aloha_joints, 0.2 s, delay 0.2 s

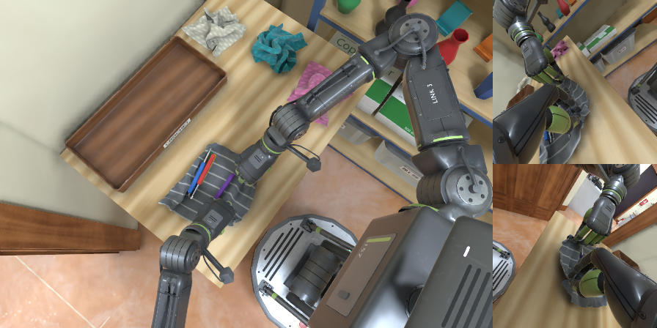R joints 94 49 -109 120 88 -37 -9, 385 -75 56, 3 2 -100, 21 98 2, 0, tips 14 43 123, 21 54 125, 4 52 125, -13 49 122, -28 50 110. L joints 54 43 -62 115 85 -67 -30, 383 62 47, 3 -4 -100, 1 100 -4, 0, tips 16 -44 122, 21 -57 125, 4 -55 124, -13 -52 122, -27 -54 110. Torso joints 380. Base. Camera 295 96 933, 14 -21 -97, -81 -59 1
[0.948, 0.751, -1.075, 2.006, 1.478, -1.162, -0.522, 0.00, 0.016, -0.044, 0.122, 0.021, -0.057, 0.125, 0.004, -0.055, 0.124, -0.013, -0.052, 0.122, -0.027, -0.054, 0.110, 1.643, 0.854, -1.903, 2.102, 1.540, -0.640, -0.155, 0.00, 0.014, 0.043, 0.123, 0.021, 0.054, 0.125, 0.004, 0.052, 0.125, -0.013, 0.049, 0.122, -0.028, 0.050, 0.110, 0.380, 0.000, 0.000, 0.000]

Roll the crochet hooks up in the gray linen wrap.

[1.004, 0.723, -1.046, 1.936, 1.570, -1.225, -0.536, 0.00, 0.017, -0.051, 0.120, 0.020, -0.049, 0.122, 0.004, -0.053, 0.123, -0.013, -0.052, 0.122, -0.027, -0.054, 0.110, 1.659, 0.835, -1.851, 2.023, 1.722, -0.708, -0.270, 0.00, 0.016, 0.045, 0.122, 0.021, 0.050, 0.124, 0.004, 0.052, 0.125, -0.013, 0.049, 0.122, -0.028, 0.050, 0.110, 0.380, 0.000, 0.000, 0.000]
